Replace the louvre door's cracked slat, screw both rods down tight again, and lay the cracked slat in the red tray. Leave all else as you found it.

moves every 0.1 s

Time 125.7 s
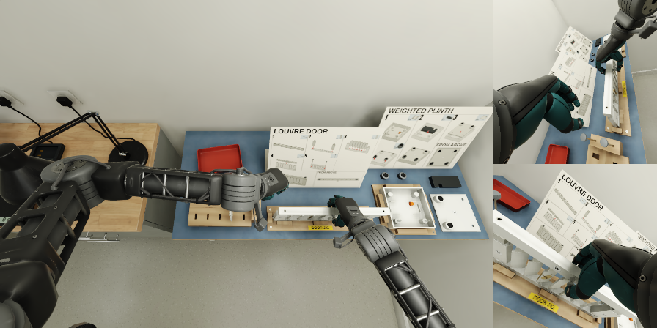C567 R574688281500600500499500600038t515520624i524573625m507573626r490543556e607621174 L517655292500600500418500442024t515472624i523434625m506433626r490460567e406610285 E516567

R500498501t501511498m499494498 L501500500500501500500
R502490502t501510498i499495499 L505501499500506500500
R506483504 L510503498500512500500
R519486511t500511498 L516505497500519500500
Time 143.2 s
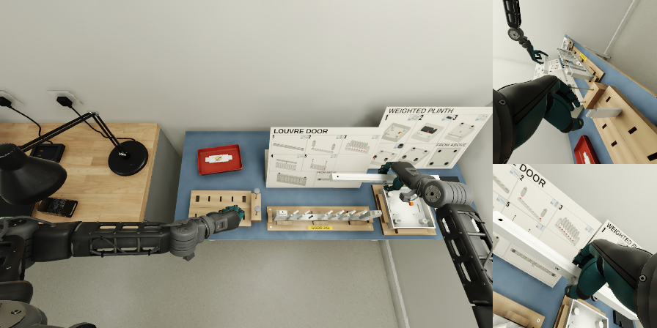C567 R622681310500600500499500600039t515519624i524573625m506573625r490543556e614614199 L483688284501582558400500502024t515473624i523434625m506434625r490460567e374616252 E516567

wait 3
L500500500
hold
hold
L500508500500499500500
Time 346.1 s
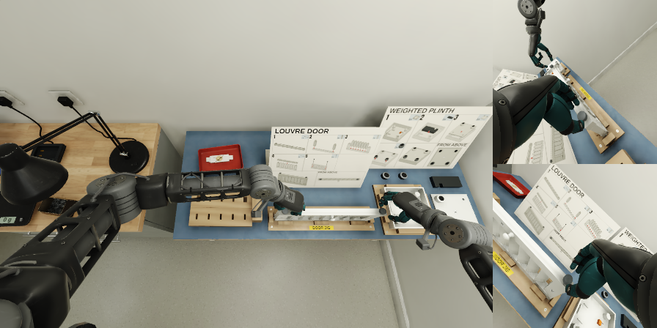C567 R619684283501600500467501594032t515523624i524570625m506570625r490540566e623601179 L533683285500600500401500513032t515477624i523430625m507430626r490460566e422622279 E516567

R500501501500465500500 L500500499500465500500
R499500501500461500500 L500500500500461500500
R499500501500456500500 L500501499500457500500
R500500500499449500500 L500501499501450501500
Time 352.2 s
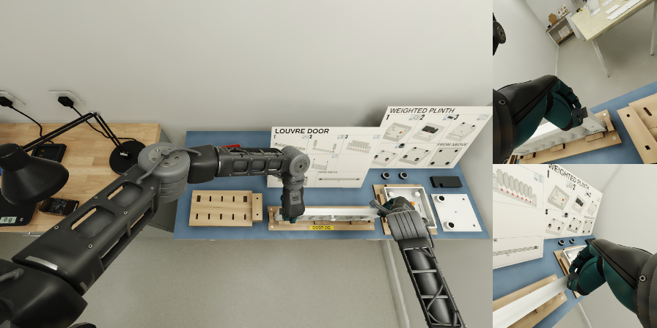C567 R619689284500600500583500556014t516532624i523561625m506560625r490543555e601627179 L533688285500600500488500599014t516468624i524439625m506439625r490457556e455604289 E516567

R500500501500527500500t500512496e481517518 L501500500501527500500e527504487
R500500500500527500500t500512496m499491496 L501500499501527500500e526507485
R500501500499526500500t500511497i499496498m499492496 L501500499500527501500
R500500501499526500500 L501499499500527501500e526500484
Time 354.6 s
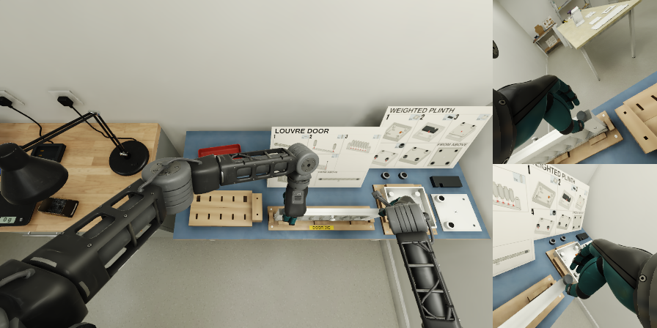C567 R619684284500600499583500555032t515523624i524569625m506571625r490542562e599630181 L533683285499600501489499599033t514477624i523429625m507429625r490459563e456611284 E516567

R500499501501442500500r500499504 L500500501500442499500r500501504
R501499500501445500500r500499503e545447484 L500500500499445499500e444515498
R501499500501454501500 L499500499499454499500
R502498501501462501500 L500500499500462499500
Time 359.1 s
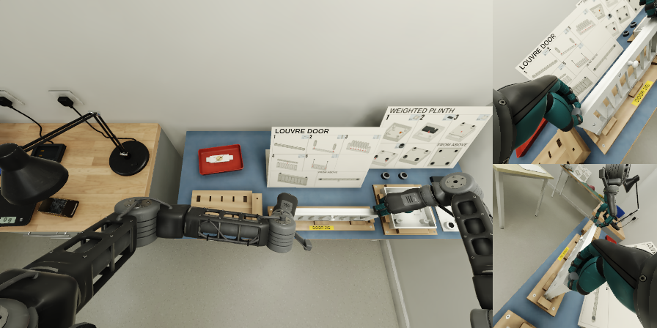C567 R619689284500600500400500495014t514532624i524560625m506561625r490541557e613610212 L532688285500600500459500409013t516467623i523439625m506439624r490459558e431632268 E516567

R500500499500527500500t504513496i499495498 L500499501499527500500t500481493i499508497m500508497
R500500500500527500500t503514496i499494498m500493497r500502499 L501499502500527500500t500480493i499509497r500499499
R500500500500527500500t503515495i499493497 L501500502500527499500t500478492i499510497m500509496r500499499
R500500499501527500500t503517495i498491497m500492497 L501500501500527499500
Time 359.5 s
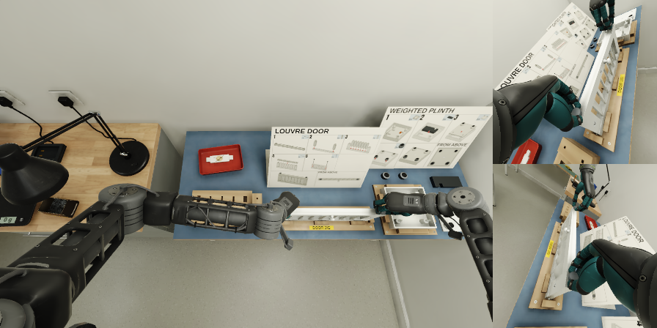C567 R619689284500600499406501534014t514532624i524561625m506561625r490543555e617610201 L532688285500600500426500432013t516467624i524439625m506439624r490457556e424626275 E516567

R500500499501527500500t503517494 L501499501500527500500t501476491m499510496
R500500499501527501500t504518494m500491496 L501499501500527500500
R499500500501527501500 L501500502500527499500t501478492m500509496
R499500500500527500500e507489479 L501500501499527499500
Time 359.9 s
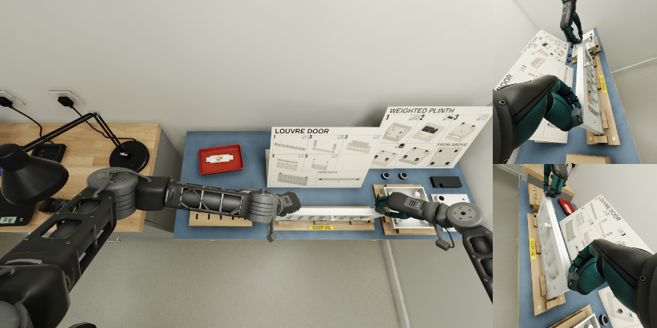C567 R619689283500600500427500568014t515533624i524561625m506562625r490544555e619608190 L532688285500600500406500466013t516467624i524439625m506439624r490457556e421618282 E516567

R499500500500527500500 L502500501499527500500
R500500501501527500500 L502500501500527500500t500479492i498508497
R500500500501527500500 L502500501500527500500e515470521
R500500500500527500500 L501500501500527500500t500480492m499508496
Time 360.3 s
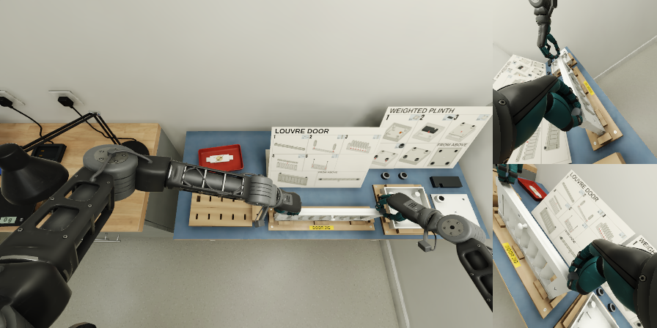C567 R619689283501600500460500592014t515533624i524561625m507561625r490544555e622602183 L533688285499600500400499506013t515467624i524439625m506439624r490457556e425607291 E516567

R499500500500527501500 L501499502500527500500
R499500500501527501500e497503489 L501500501500527499500t501478492i498509497m499509496
R499500499501527501500 L502500500499527499500t501476490i498511496m500511495
R499500500500527501500 L502499500499527500500t501475490i498512496
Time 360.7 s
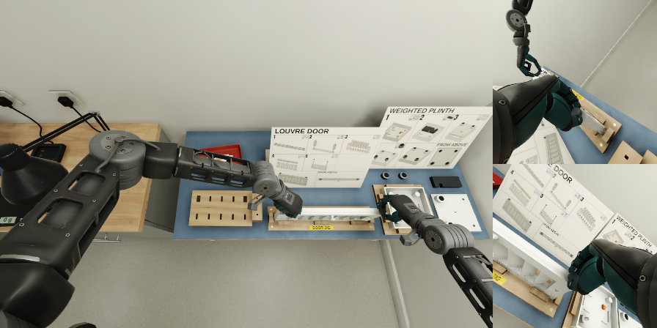C567 R619689283500600500498500600014t515533624i524561625m507561625r490544555e622602178 L532688285500600500410500544013t516467623i523438625m506439624r490457556e431602294 E516567

R499500500500527500500t503517495 L502499500500527500500
R499500500500527500500 L502499500500528499500
R500501500500528500500 L502499500500528500500
R500500501500528500500 L503499500500527500500
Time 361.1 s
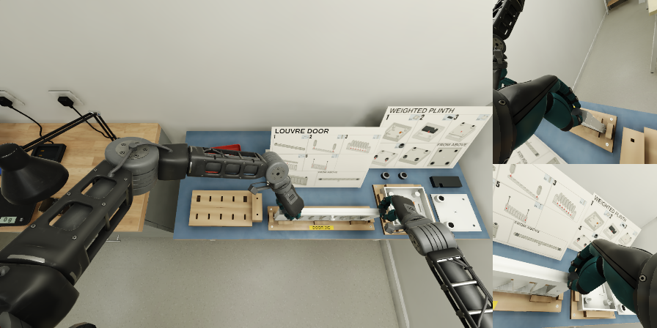C567 R618689284500600500537500593014t515533624i524561625m507561625r490544555e615613175 L532688285500600500435500576013t516467623i523439625m506439624r490457556e439605292 E516567

R500500500500528500500t503515495m499492497 L502500500500527500500e528499496
R500500500500527500500i499492497 L502500499500527500500t500477491i499511496m499510496
R500500501500527500500t503514495 L502499499500528500500
R501500500499528501500 L502499499500528500500
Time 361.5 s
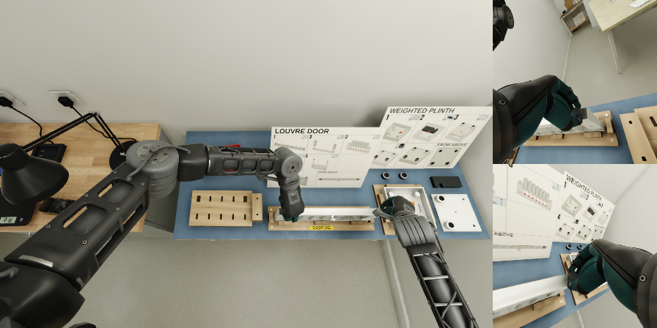C567 R618689284500600501571499571014t515533624i524561625m506561625r490544555e605624176 L533688285500600500469500595013t515467623i524439625m505439624r490457556e450604290 E516567

R501500500499528501500 L502500499500527500500
R500500500499527500500t502517494i498491497 L502500499500527500500e529502488
R500500500499527500500t502519494m500492496 L502500499500527500500t501479492i498510497e527506484
R500500500499527500500i498490497m500491496 L502500499500527500500e526507483
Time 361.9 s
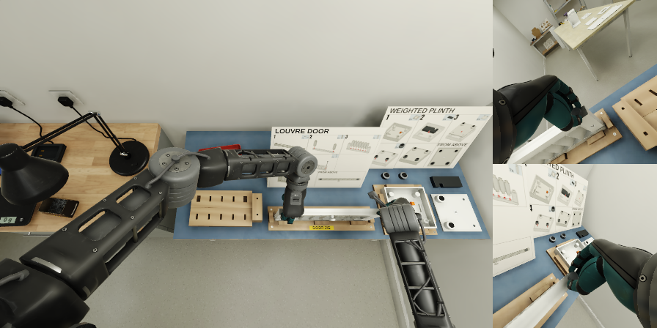C567 R619689284500600500593500537013t515532624i524561625m506561625r490544555e595632183 L533688285500600500509500600013t515467623i524439625m505439624r490457556e461605285 E516567

R500500500499527500500 L502500498500528500500
R501500500500527500500 L502500498500528500500
R501500500500527500500t503518494i498491497 L501500499500527500500t500480492i498510496m501509496e523500484
R500500500499527500500t503517495i498492497m500492497 L501500499500527500500
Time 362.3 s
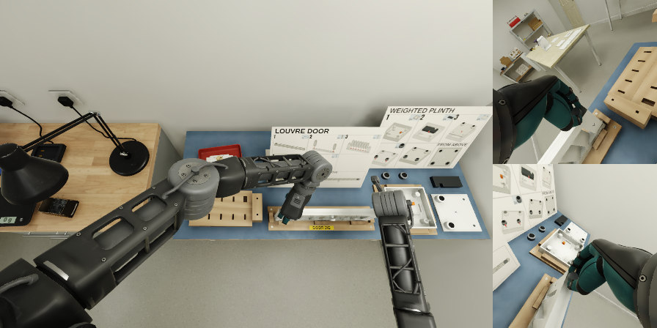C567 R619689284500600501600500498013t515532624i524560625m506561625r490544555e587637193 L533688285501600500547500588013t515467623i524439625m506439624r490457556e471606279 E516567

R500500500499527500500t503516495m500493497 L501500498500527501500
R500500501500526500500t502515495i499493497e488502527 L501500499501527501500t501479492m499510496
R500500500500526500500 L500500499500527500500t501477491i498510496m499511495e510501492
R500500499499525500500i499493498 L499500500500526500500i498511496
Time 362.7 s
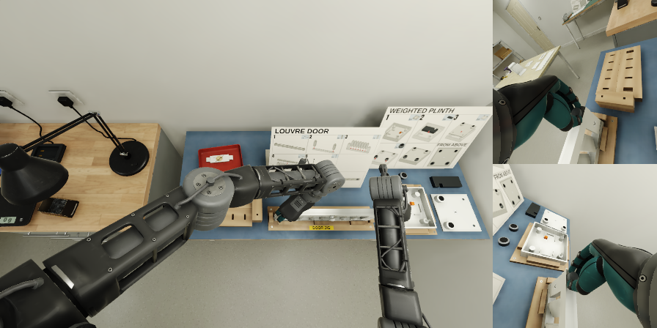C567 R619689284500600501591500459014t515532624i524560625m506561625r490544555e581639205 L533688285500600500578500563013t515467623i523439625m506438624r490457556e478605274 E516567

R500500499499516500500t503516495 L499500500500517500500
R500500500500506500500t503518494i498492497m499492496 Lt502476490
R500500500500501500500 Lt502475490m500512495
Rt503517495 L500500500
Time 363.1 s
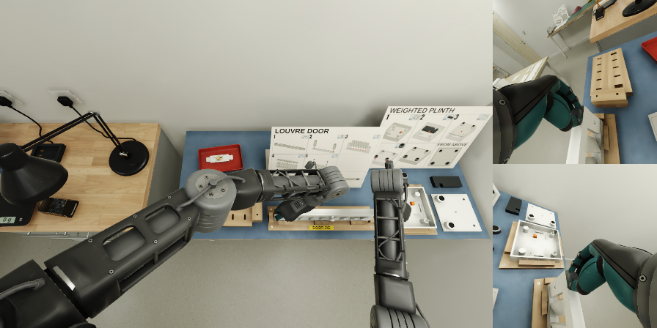C567 R619688284500600500584500446014t515532624i523560625m506561625r490544555e579638209 L533688285500600500586500550013t514467623i523439624m506438624r490457556e479605274 E516567

R500500500t503518494i499491497m500492497
Rt502515495i499492497m500493497 Lt502480493i499509497m499509496
Rt501506498i500497499m500497499 L500500500500501500500t501492498i499503499m500504499
R500499500500499500500t500499500i499501500m500501500 L500499500500499500500t500501500i500499500m500499500
R501491500500479500500t500497500i499503500m500503500 L500491500501479500500t500503500i500497500m500497500
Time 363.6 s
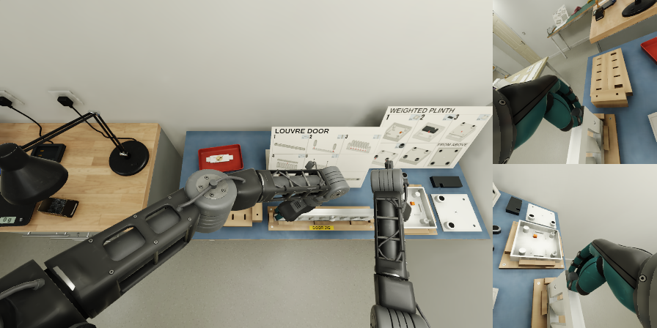C567 R619688284500600500584500446015t515531624i524561625m506561625r490544555e579638209 L533688285500600500586500551015t514468624i523438625m506438625r490457556e479605274 E516567

R501482500500456500500t500495500i499505500m500505500 L500482500501455500500t500504500i500495500m500495500
R501485499500444499500t500493500i500508500m500508500r500498504e536489444 L500485500500444500500t500508500i500492500m500493500r500502504
R500494499500442500500r500497506e540480444 L500494500499442500500i500495500r500503506
R499499499500442500500r500498507e541473449 L500499499499442500500i500497501r500502508
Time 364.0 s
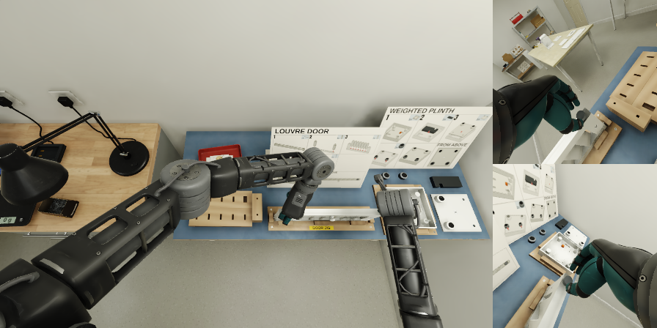C567 R619684284500600499599500517030t515524624i523569625m506569625r490542559e592634188 L533683285500600501529499596030t514475624i523431625m506430625r490459559e464609282 E516567

R499500500501442500500t500499500r500499506 L499500500500442500500
R499500500501442500500m501501500r500499505 L499500500500442499500r500500504e439519506
R500499500501443501500 L500500500500443499500t501500501
R500498501501450501500 L501499500499451499500r500500502
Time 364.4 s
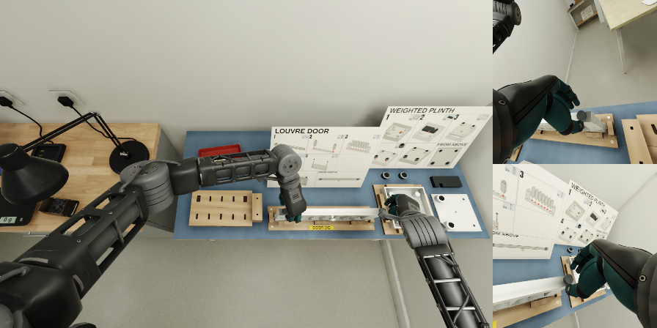C567 R618684284500600499552501586032t515523624i523570625m506571625r490540566e610617174 L533683285499600501447498585032t514477624i523430626m506429625r490460565e440616284 E516567

R501498500501459500500 L501500499499459499500
R501499500501464500500 L500500499500464499500e469513489
R501500501500467501500 L499500499500467499500e474516484
R502499501500469501500 L500500499500469499500
